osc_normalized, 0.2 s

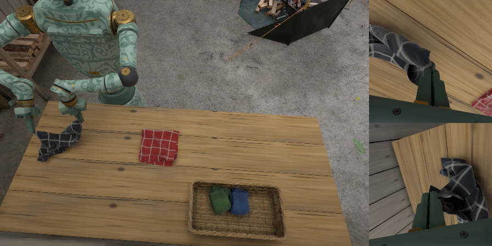R 559 -205 946, 72 5 -69, -69 -5 -72, 1. L 483 24 950, 18 2 -98, -32 95 -4, 2. Base. Camera 990 580 1900, -48 -2 -88, -6 100 1

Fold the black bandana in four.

[0.023, 0.022, 0.129, -0.011, 0.017, -0.015, 1.00, 0.056, 0.094, 0.118, 0.040, -0.053, -0.162, 1.00, 0.000, 0.000, 0.000]
